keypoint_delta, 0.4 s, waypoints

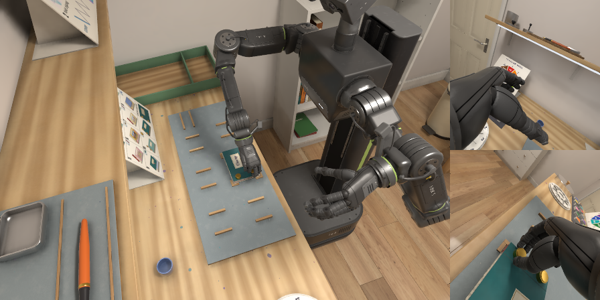R 39 902 655, -2 100 1, 38 2 -93, 13, tips 13 26 105, 20 52 105, 6 52 106, -8 33 50, -18 33 45. L 146 536 339, -85 41 32, 39 8 92, 81, tips 13 10 103, 18 -89 104, 3 -90 105, -11 -90 102, -24 -88 86. Base. Camera 946, -6 76 64, 100 7 0

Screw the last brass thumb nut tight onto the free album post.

R499500501519500488487499510t501514495i498493498m500491496r500501499l500501499 L500500499499501501499501501t500500500r500500500 B500500500
